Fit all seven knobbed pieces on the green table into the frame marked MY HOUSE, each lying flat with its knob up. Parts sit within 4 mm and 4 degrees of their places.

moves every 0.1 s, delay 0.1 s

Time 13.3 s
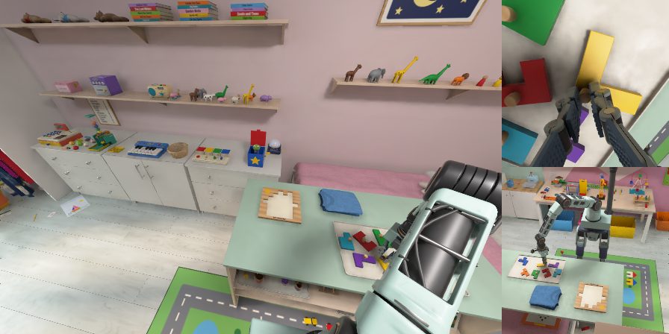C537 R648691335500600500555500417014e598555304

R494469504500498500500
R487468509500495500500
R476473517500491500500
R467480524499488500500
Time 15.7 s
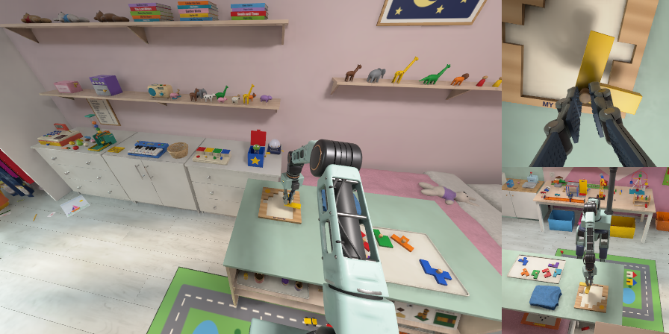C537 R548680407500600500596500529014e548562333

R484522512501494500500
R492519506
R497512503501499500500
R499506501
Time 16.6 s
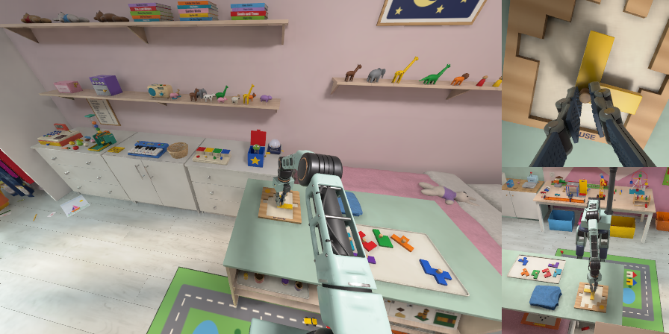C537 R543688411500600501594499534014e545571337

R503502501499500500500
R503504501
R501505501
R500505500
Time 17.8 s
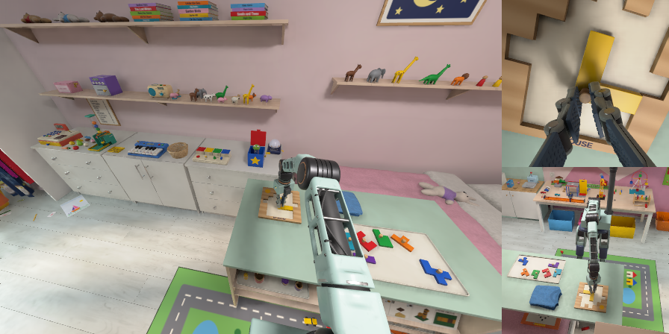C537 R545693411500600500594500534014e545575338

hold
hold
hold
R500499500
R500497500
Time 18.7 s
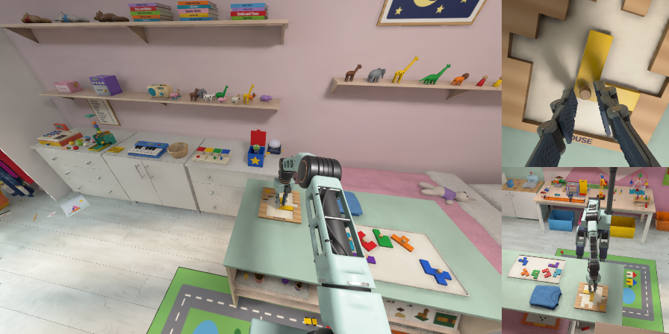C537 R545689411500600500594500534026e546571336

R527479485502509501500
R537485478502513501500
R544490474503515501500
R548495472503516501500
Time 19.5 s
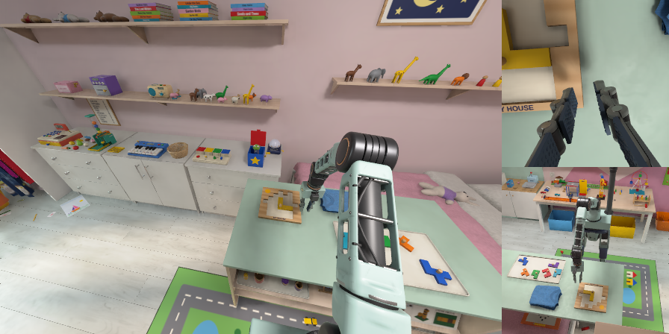C537 R579681391500600509600500495026e565549323

R548500472503516499500
R548500472503516499500
R548500472503516499500
R548500473503516499500
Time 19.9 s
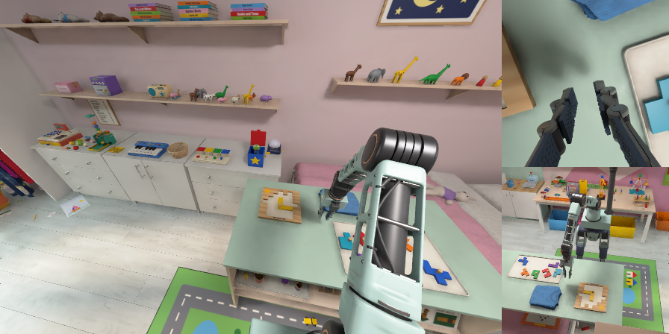C537 R600681378504599514595500470026e574545316

R547501472503516498500
R547503472503516498500
R547505473503516498500
R547508473502516498500
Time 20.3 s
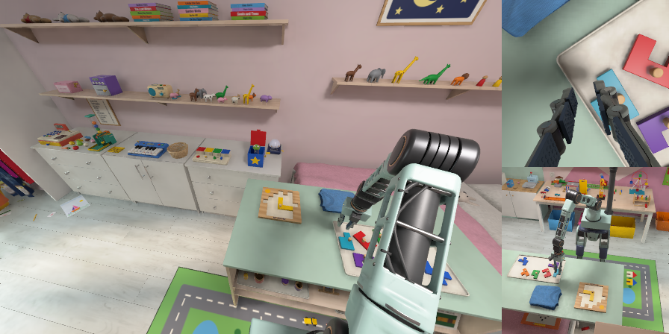C537 R621682366510598517585500448026e583544310

R539508477502514498500
R532508482502511498500
R521506489501507498500
R510503494500503499500
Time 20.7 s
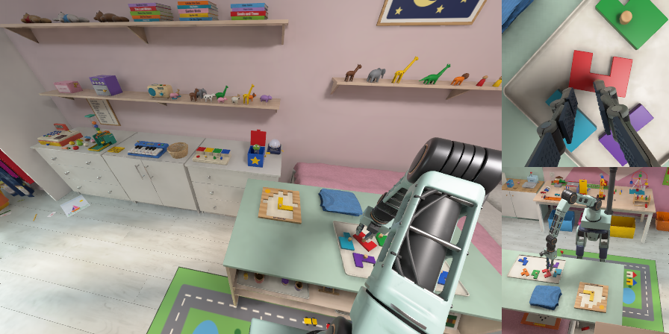C537 R637685357516597518574500433026e589547308

R502501498
hold
hold
hold
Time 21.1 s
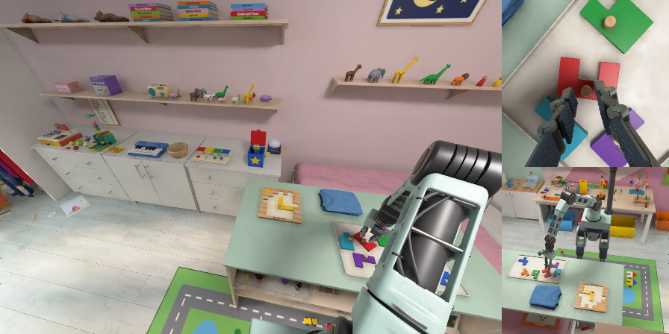C537 R639686356517597517573500432026e589547307

R500501501
R501503501
R501508500
R501511500
R500513500
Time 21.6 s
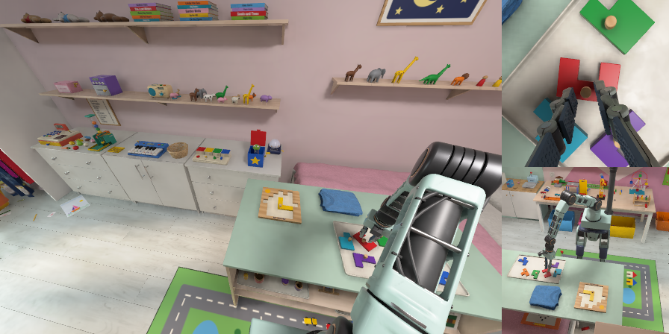C537 R639688356517597517573500432026e590550308

R500512500
R500509500
R500505500
hold
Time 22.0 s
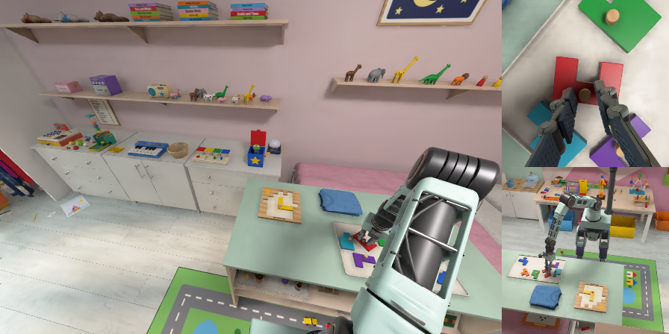C537 R639693356517597517573500432026e591553309

hold
R500500500500501500485
hold
R500500500500500500500
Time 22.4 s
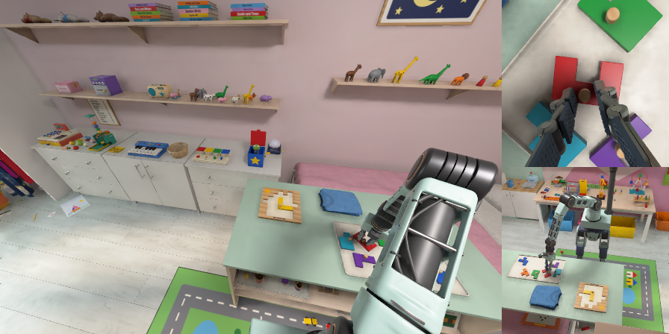C537 R639693356517597517572500431019e591553310

hold
hold
R500500500500500500496
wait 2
R500498500
R500495500
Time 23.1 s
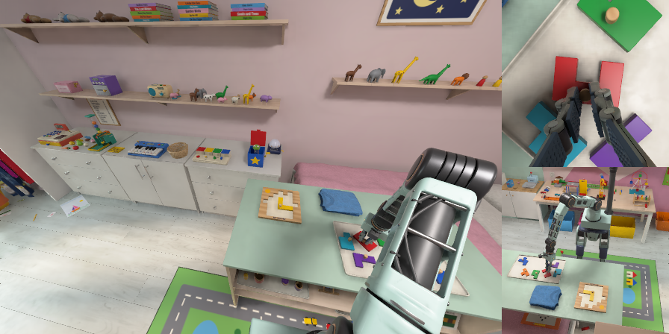C537 R639693356517597517573500431014e591552309

R500487500
R499479501
R496472505500498500500
R490470509500496500500
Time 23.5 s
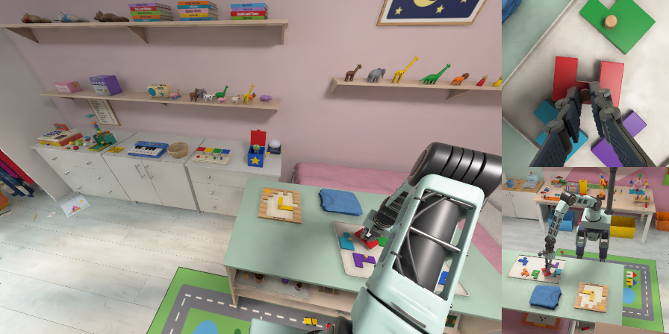C537 R638684357517597518573500432014e588547307

R480473517500494500500
R472479525500491500500
R466488531500489500500
R463495534500488500500
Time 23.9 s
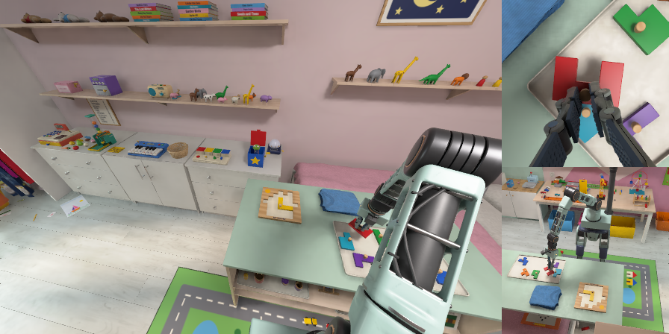C537 R627675367514597520581500442014e581541308

R461499535500488500500
R460500536500487501500
R460500536500487501500
R462500535500487500500
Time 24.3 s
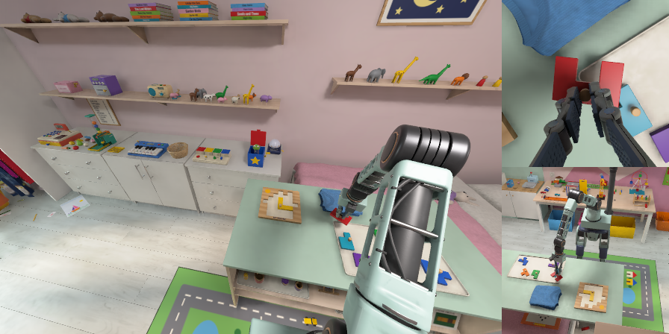C537 R610675382510597522591500458014e574543315

R461500535501487500500
R460500536501487500500
R462500534500488500500
R461500535500488500500
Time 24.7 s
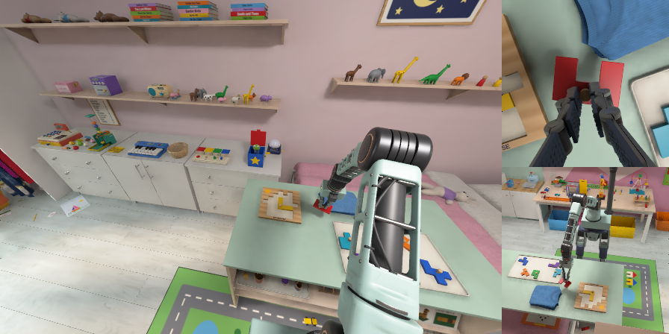C537 R593675398506597523597500477014e567547321

R460500536501487500500
R461500535501487500500
R461501535501487500500
R460502536501488500500
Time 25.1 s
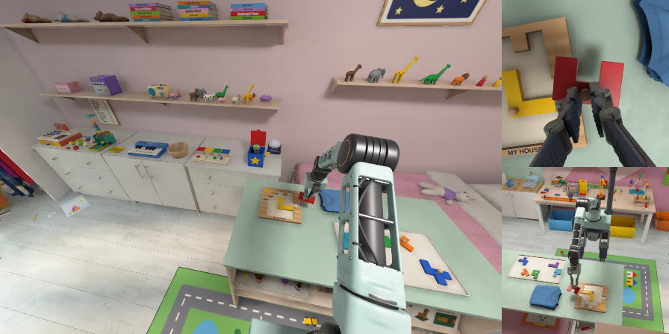C537 R576675414501597524600500496014e561555328

R462507535500488500500
R464512533500488500500
R470518527501490500500
R476521521502492500500
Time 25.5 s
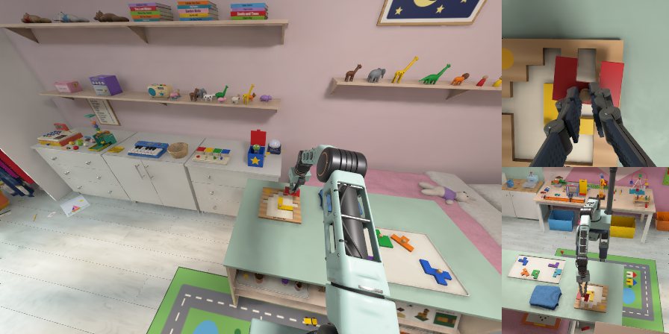C537 R560680427497597523599500513014e554569335

R485520513501495501500
R494516506
R499510502
R500505500501500500500
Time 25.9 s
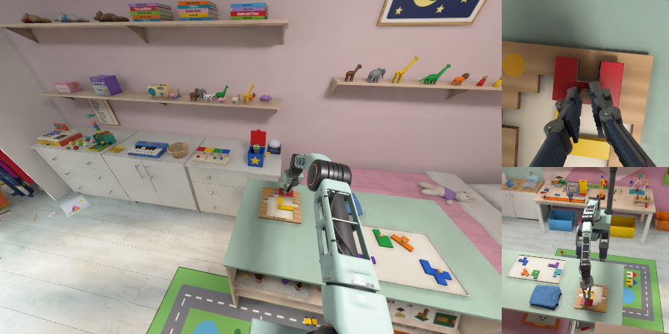C537 R556687431495597524598500518014e553578337

R500501500
hold
hold
R500501500
R500502500
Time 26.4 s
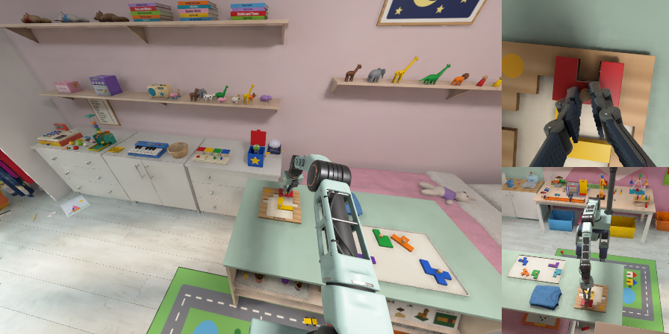C537 R556688431496597524598500518014e553578337

R500504499
R500505499
R501506500
R501506500
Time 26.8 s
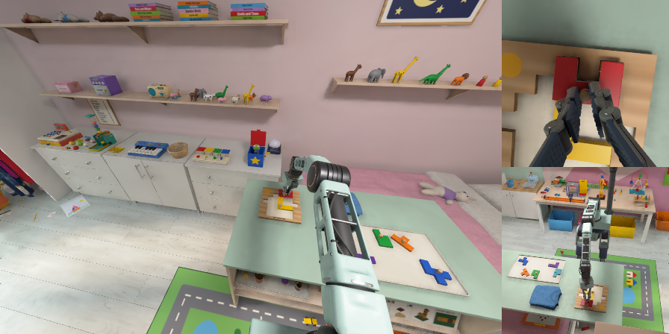C537 R556690431496597524598500518014e553579337

R500505500
R500504500
R500504501
R500504501
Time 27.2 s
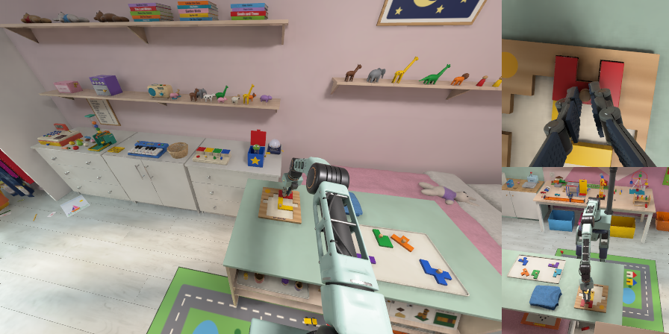C537 R556692431496597524598500518014e553581338

R500502500499499500500
R500501499
R500501500500500500500
hold
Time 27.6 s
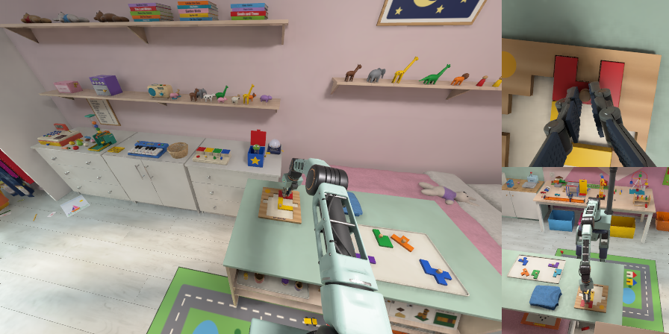C537 R556692431495597524598500518014e553582338

hold
R500501500500500500512
hold
hold
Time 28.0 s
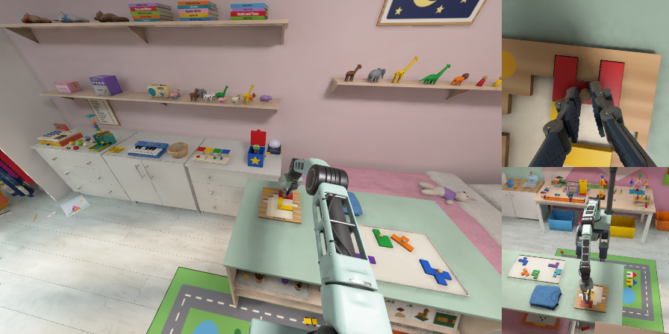C537 R556693431495597524598500518025e553582338

hold
R500498500
R500497500
R501494500
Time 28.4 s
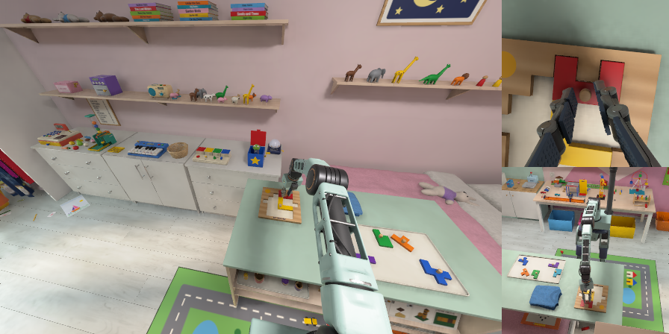C537 R556692431496597524598500518026e553582338

R501490499
R506484496500502500500
R513480492499505500500
R524480486498509500500
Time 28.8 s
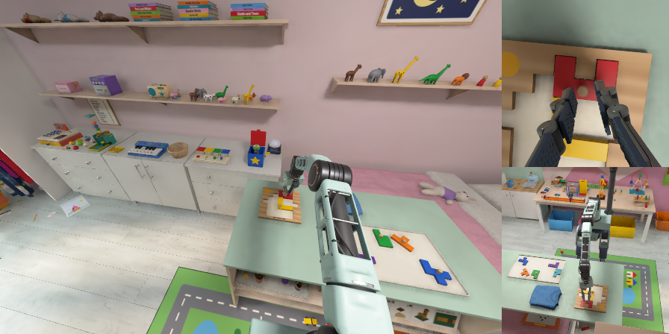C537 R559686429496597524599500515026e554575336

R534484479497512500500
R540490474497515500500
R544496472497516500500
R545499471497516500500
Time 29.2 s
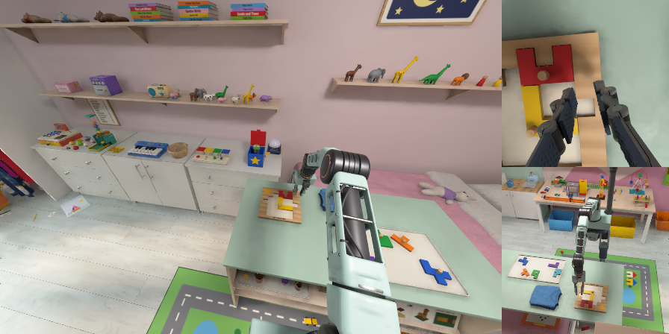C537 R576681419501598520600500494026e560565332

R546500471496517500500
R545499471496517500500
R545500472497516501500
R546500471497516501500
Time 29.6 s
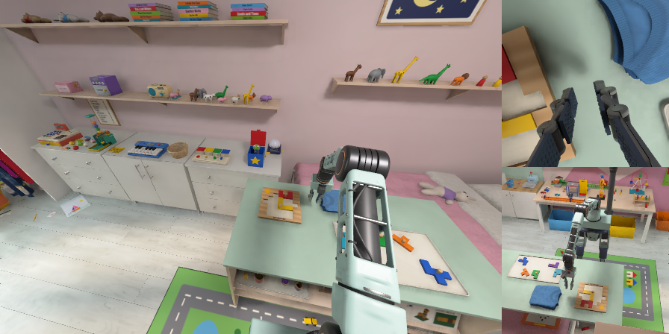C537 R596681406505599515595500469026e567561328

R545500471497517501500
R544500472497516501500
R545500471497516501500
R546500471497517501500
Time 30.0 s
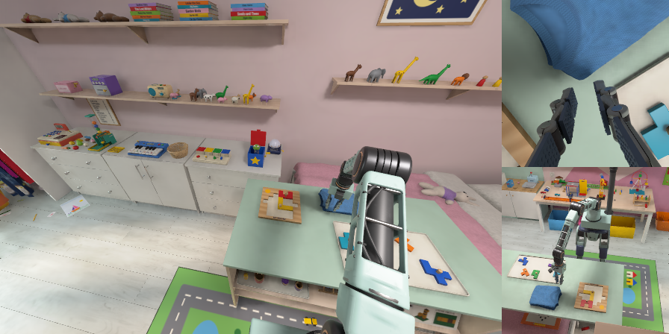C537 R616681393506599510584500446026e575560324

R545500472497517502500
R545501471497517502500
R545501472498516502500
R544502472498516502500
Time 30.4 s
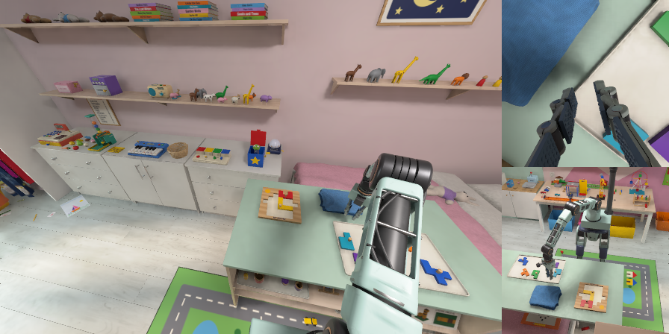C537 R635681380504600504567500426026e585564320

R544504472498516502500
R544507472498516502500
R543509473498516502500
R537510477499514501500
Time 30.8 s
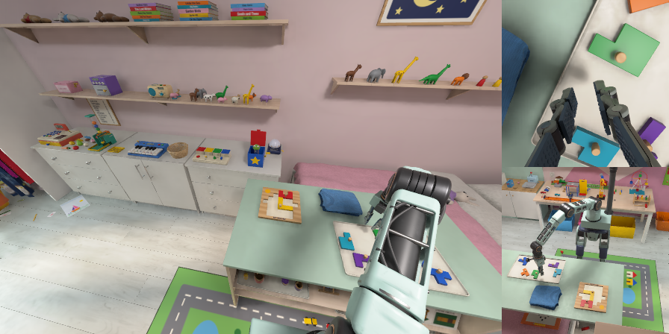C537 R655683368501600500548500412026e596573316

R528509482500510501500
R518506489500506501500
R509504495500503500500
hold
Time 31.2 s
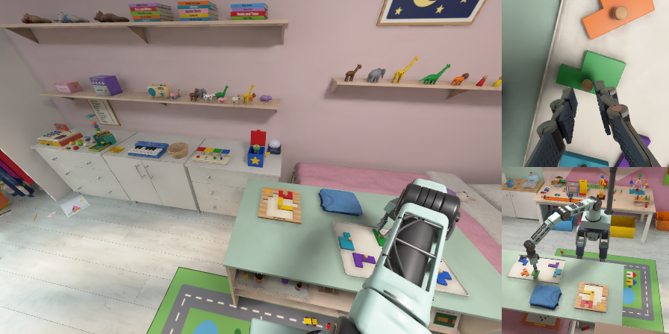C537 R663686362499600500538500407026e601580313

hold
hold
R500501500
R500503499
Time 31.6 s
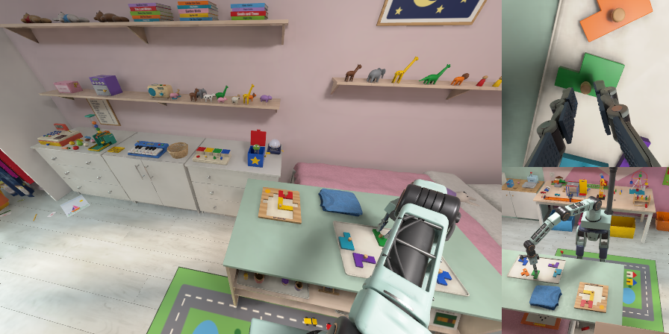C537 R663687362500600500538500407026e601579313

R500508499
R501511499
R501513500
R500512500
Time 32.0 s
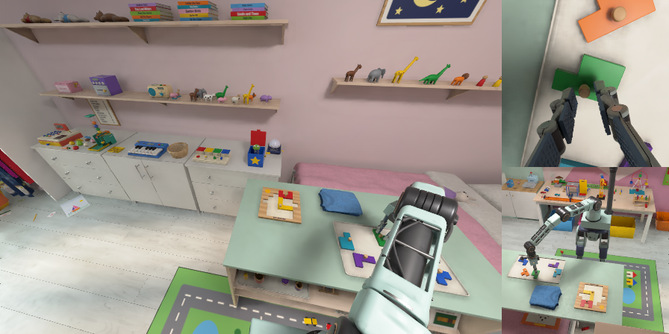C537 R664691362500600500538500407026e602583313

R499509500
R500504501
hold
hold
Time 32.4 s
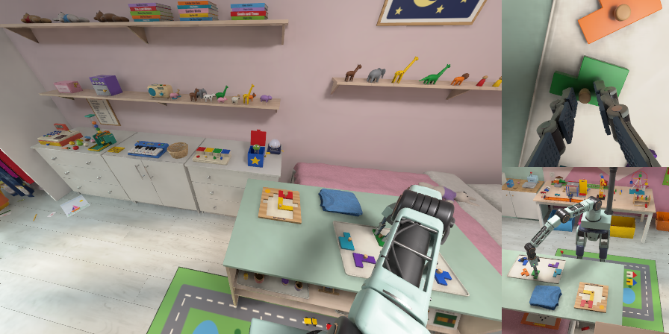C537 R663693362500600500538500407026e602584313

R500500500499500500485
hold
R500501500500500500500
hold
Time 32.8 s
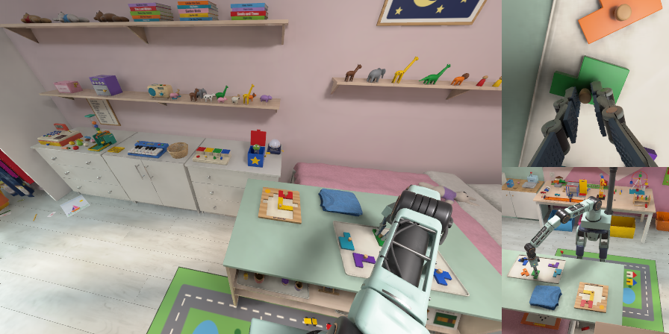C537 R663693362500600500538500407014e602585313

hold
hold
R500498500500500500497
R500494500500500500497
R500486500500500500497
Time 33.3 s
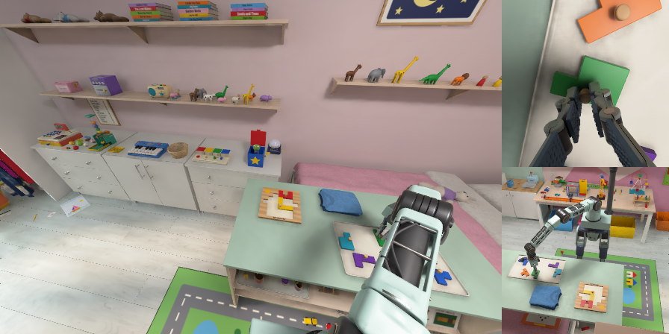C537 R663692362500600500538500407014e602584313

R499478500500499500497
R493470502500497500497
R485468504500495500497
R474472508500490500497
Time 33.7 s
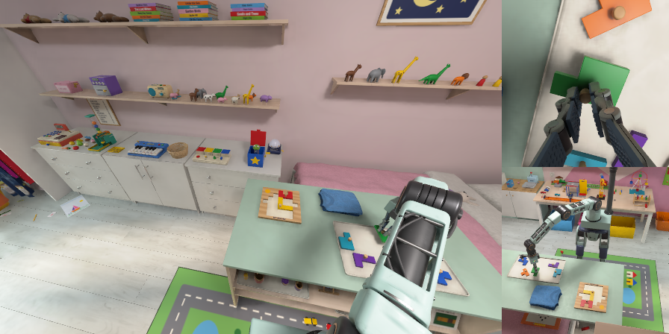C537 R660681363500600500541500409014e599573313

R464480510499486500497
R456489513499483500500
R453496514500482501497
R452499513500481501500
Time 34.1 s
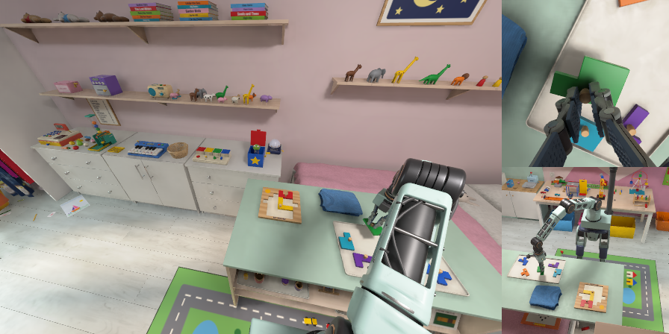C537 R643675368500600500562500422014e589559315

R451499513500481500500
R452499514499481500500
R452500514499482501497
R451501514500482501497
